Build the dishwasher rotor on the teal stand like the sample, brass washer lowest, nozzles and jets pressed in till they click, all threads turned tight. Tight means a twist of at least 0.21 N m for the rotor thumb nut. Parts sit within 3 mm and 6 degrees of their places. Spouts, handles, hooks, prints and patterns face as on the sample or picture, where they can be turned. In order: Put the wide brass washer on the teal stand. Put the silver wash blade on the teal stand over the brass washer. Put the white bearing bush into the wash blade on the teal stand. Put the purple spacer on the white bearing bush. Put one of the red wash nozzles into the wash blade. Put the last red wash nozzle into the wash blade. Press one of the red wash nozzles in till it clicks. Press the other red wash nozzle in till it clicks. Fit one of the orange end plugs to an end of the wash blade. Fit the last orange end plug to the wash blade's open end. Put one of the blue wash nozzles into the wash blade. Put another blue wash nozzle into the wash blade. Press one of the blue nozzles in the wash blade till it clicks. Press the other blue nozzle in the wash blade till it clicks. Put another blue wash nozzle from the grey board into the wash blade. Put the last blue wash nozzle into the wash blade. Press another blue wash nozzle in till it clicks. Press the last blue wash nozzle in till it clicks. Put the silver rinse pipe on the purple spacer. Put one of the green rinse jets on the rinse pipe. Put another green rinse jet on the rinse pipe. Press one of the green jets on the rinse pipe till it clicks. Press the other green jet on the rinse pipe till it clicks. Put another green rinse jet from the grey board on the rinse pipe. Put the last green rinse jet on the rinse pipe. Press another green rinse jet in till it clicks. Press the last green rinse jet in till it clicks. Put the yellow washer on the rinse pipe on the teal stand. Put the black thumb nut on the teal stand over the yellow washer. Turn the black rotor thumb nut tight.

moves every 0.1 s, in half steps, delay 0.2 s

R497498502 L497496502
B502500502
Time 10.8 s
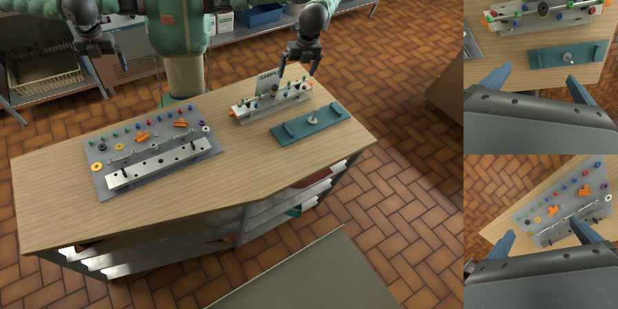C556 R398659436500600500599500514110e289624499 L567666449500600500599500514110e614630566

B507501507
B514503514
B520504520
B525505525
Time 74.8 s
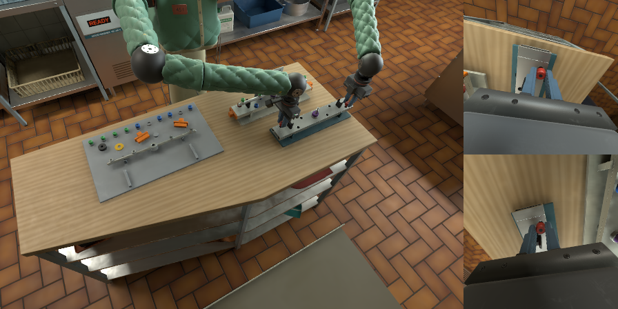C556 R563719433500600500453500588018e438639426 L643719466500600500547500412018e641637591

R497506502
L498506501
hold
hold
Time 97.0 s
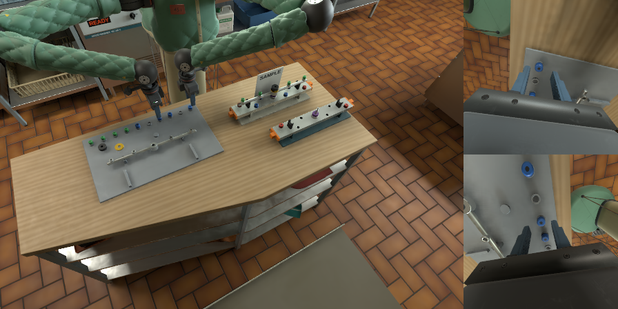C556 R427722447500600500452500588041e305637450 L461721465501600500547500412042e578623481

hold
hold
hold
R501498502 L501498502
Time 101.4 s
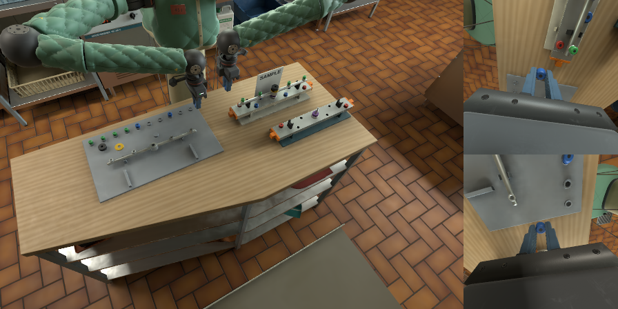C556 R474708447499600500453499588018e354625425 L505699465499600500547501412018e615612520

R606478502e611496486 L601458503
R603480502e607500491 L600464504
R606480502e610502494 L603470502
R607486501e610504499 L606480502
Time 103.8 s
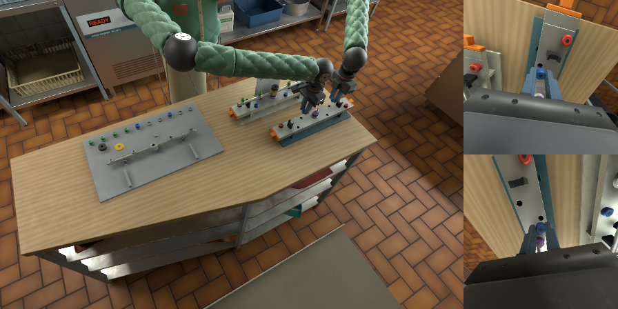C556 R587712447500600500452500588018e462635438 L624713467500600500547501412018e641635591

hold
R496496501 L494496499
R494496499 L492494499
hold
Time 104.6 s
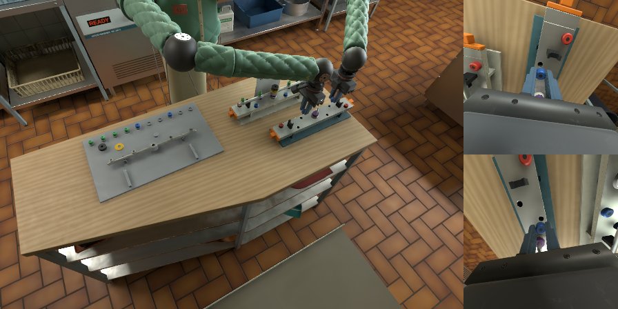C556 R587712447500600500452500588018e462635438 L624712466500600500547501412018e641635590

R497534502 L498534504499500498500e500504483
R498526501 L498526501
R497520502 L497520502
R497514502 L497514502
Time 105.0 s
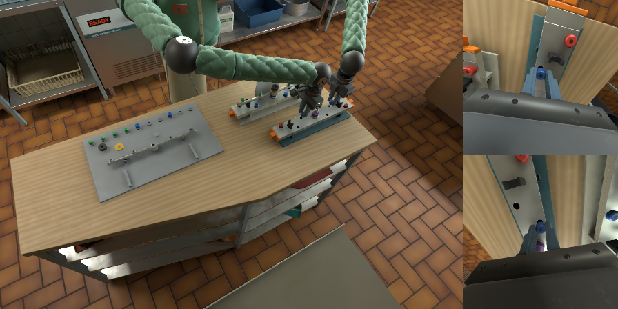C556 R587717447500600500452500588018e462638438 L624718467500600500547500412018e641636590

L497508502
hold
R498506501
hold
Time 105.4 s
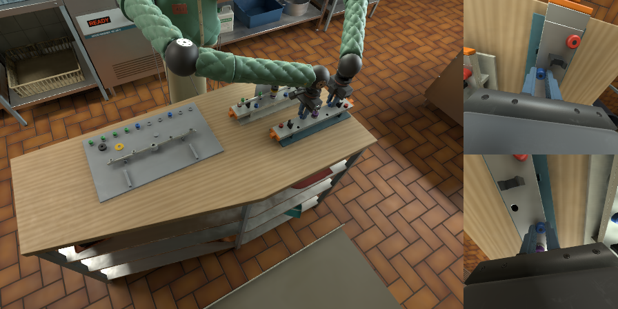C556 R587720447500600500452500588018e462640438 L624721467501600499547499412018e641636589

hold
R497502502 L498502501
R497498502500500500510 L498498501500500500510
R497496502500500500509 L498496501500500500509
hold
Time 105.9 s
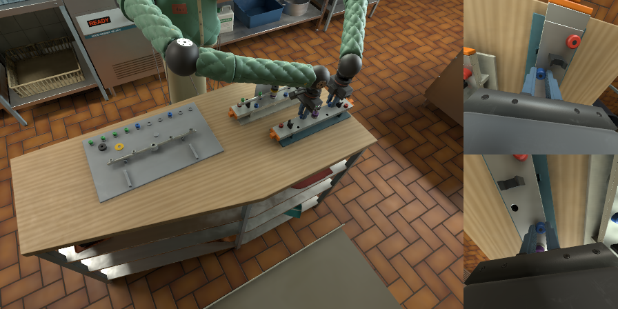C556 R587720447500600500453500588018e463640438 L624721467500600500547500412018e641637589

hold
L497492502
R496480501 L497478502
R496470501 L496468501
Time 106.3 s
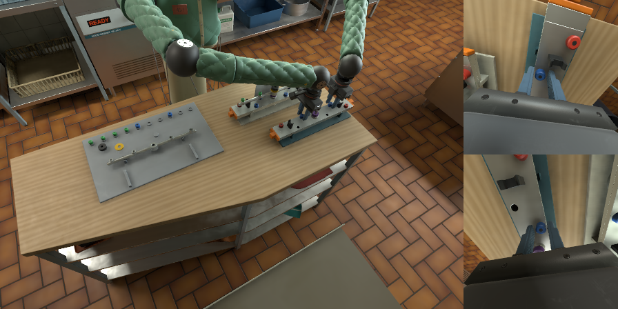C556 R587720447500600500453500588027e462640438 L624721467500600500547500412027e641637589

R497476500 L496474501
hold
R498498501
hold
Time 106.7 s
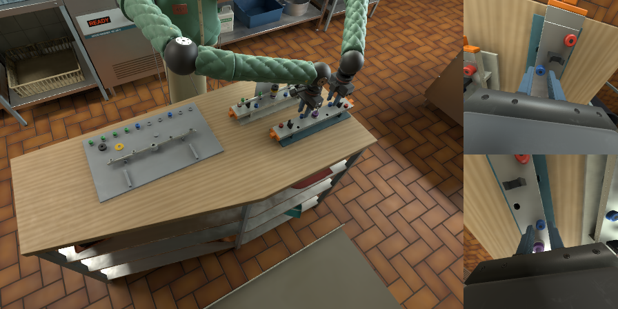C556 R587716447500600500453500588027e462638438 L624716467500600500547500412027e641636590

R497498502499500498473 L497496502500500500473
L497496502
R496496501500500500500
R498496501
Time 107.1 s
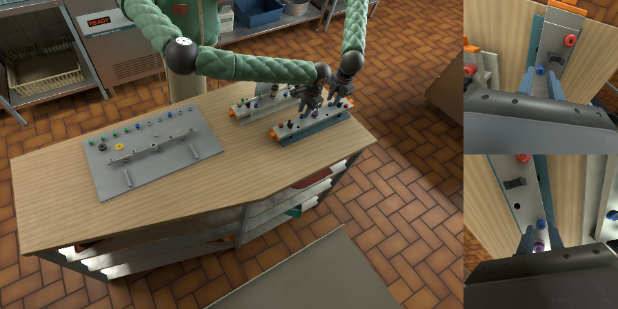C556 R587717447500600500453500588021e462638438 L624717467500600500547500412021e641636590

R498504501e518508511 L498504501
R498516501e517518510 L498516501e500504483
R498524501e517530510 L498524501e500504480
R497532502e517534510 L496532501e500502480
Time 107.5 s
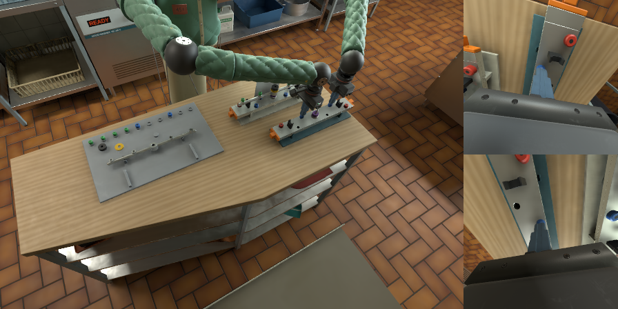C556 R587717447500600500453500588000e462638438 L624717467500600500547500412000e641636590

R498538501 L498538501500500500500
hold
hold
L498528501
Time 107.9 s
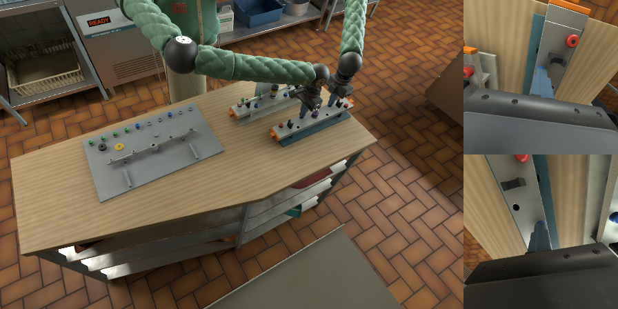C556 R587719447501600499453501588000e463639438 L624719467501600499547498412000e641636589

hold
hold
R497502502 L497500502
R490474503500500500540 L491472501500500500540
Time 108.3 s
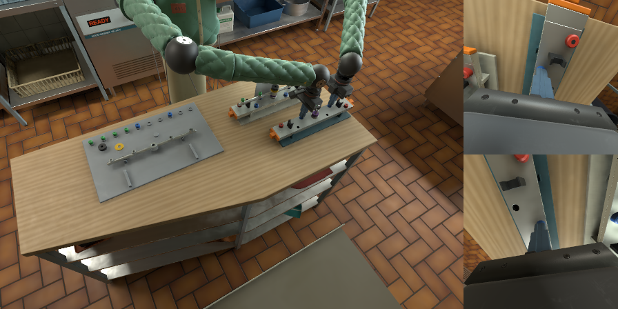C556 R587719447500600499453501588000e463640439 L624719467501600499547499412000e641636588

R460452499500500500540e467474482 L467442499498500501540
R424436501500500497540e442460468 L438416500498500501540
R396442499500500497540e422468461 L410414502499500498534
R383462499e417486461 L398428500
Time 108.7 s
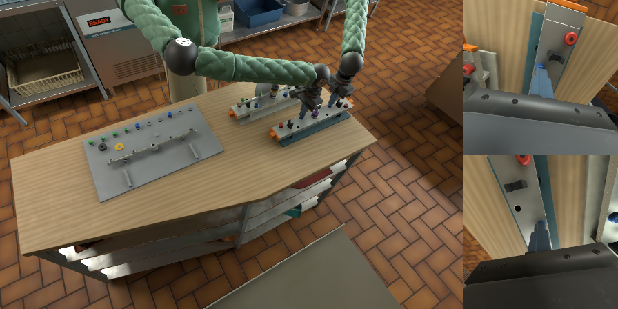C556 R585716446499600500453500588001e459637436 L622716466500600500547500412008e641635589

R384474493e415488465 L399434494
R390484491e416492470 L404444491502500503500
R393488492e413496472 L406450489
R390484491e408492476 L403452492
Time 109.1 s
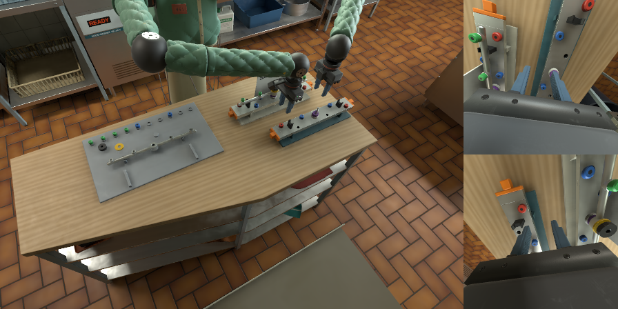C556 R562707446501600499453501588041e438629427 L602699465501600499547498412042e640630586

R386482494e406490479 L392462495
R383482496e404494483 L388474495
R384484493e403500486 L386484494
R384492493e401502490 L385494492
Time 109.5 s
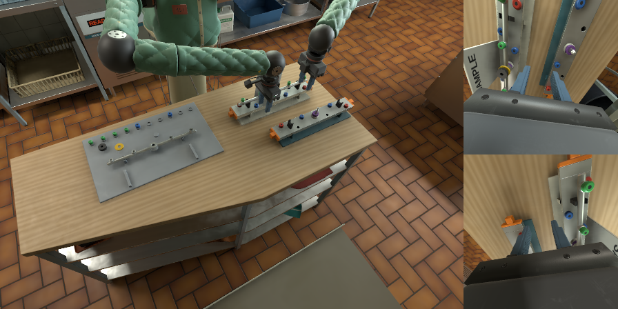C556 R539704444501600500453501588041e416625422 L581690464500600500548500412042e639624576

R385502492e402504495 L384498490
R388510492 L388502492
R386514494 L386504494e467482408
R388516495 L386510494e463482405
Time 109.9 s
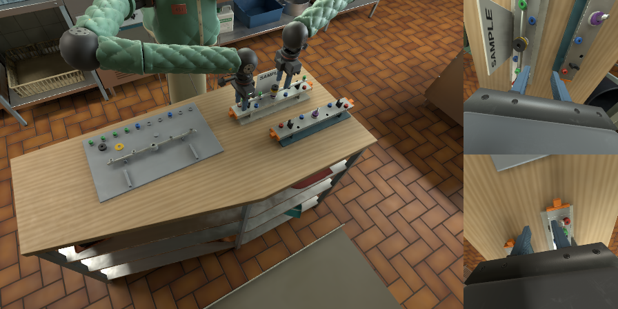C556 R514703442501600500453501588041e392623420 L557688462500600500547500412042e634618560

R386516494 L386518494e457488400
R388516492 L389526494e454498400
R386516494 L389530494e450502398
R388516495 L391530493e445506397
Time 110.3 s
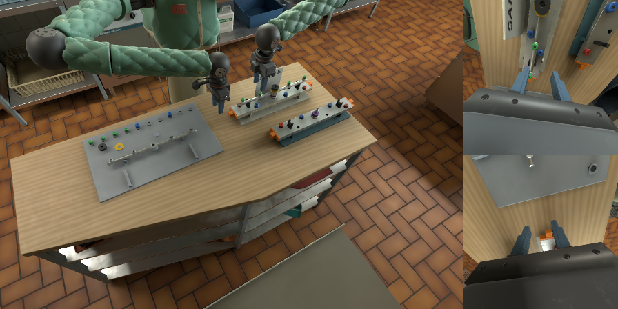C556 R491706441501600500453500588041e368625422 L533691460500600500547500412042e627614542

R389518494 L391532493e440508398
R386518494 L391532493e436514398
R386516494 L391532493e430514400
R386516494 L391532493e424516402
